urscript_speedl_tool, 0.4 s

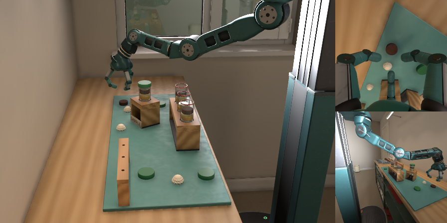R -202 611 1650, 0 100 0, 100 0 2, 49, tips 0 -33 137, 28 16 137, -28 16 137. Base. Camera 703, 0 40 92, 100 0 0

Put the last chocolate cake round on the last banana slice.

speedl(in_tool([-0.002, 0.000, 0.075, 0.00, 0.00, 0.00]), a=5)
rq_move(170)
set_thumb([0.000, 0.000, 0.000])
set_index([0.000, 0.000, 0.000])
set_middle([0.000, 0.000, 0.000])
set_base([0.000, 0.000, 0.000])
